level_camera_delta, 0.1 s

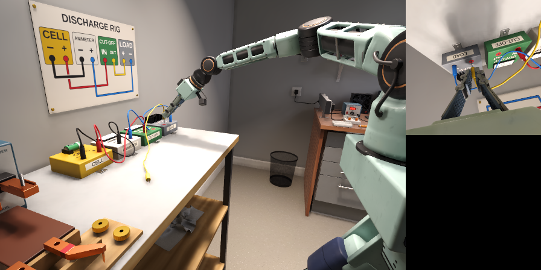R -149 200 956, -65 71 26, -38 0 -93, 11. Base. Camera 298, 1 30 96, 100 -2 0

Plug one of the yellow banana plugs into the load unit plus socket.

R499505500500500500489 B500500500
